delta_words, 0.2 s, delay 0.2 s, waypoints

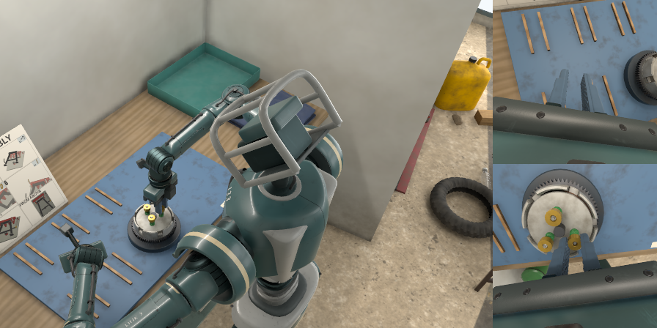R -145 1265 1016, 0 100 0, 49 0 87, 19. L -344 1236 811, -32 75 58, 87 -1 49, 21. Base. Camera 2233, 7 72 69, 100 -9 0

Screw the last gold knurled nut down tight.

R down 2 away 1 cw 49 close 9 L up 1 tipaway 0 B500500500
